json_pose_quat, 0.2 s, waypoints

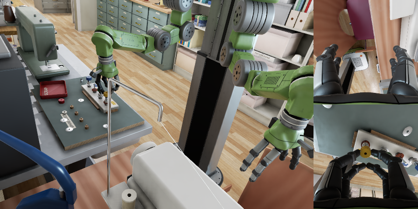R 453 -167 107, -13 -5 -99, 34 -94 0, 20, tips 18 -18 147, 18 18 147, -18 8 143, -18 -7 143. L 332 527 181, 0 0 -100, 96 -28 0, 126, tips 18 74 147, 18 -74 147, -18 -74 147, -18 74 147. Base. Camera 904 660 625, -58 -63 -52, -78 61 12
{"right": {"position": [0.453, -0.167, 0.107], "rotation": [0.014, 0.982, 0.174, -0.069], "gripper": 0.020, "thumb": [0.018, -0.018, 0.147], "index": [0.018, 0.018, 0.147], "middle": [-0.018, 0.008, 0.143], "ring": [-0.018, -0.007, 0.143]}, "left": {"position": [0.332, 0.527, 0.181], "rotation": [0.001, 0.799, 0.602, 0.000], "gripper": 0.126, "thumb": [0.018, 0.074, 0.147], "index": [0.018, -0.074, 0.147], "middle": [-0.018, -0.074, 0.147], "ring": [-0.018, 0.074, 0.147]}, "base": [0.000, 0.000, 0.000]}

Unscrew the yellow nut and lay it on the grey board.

{"right": {"rotation": [0.014, 0.983, 0.171, -0.069], "gripper": 0.006, "thumb": [0.018, -0.013, 0.145], "index": [0.018, 0.011, 0.145], "middle": [-0.018, 0.013, 0.145], "ring": [-0.018, -0.012, 0.145]}, "left": {"position": [0.333, 0.527, 0.181]}}
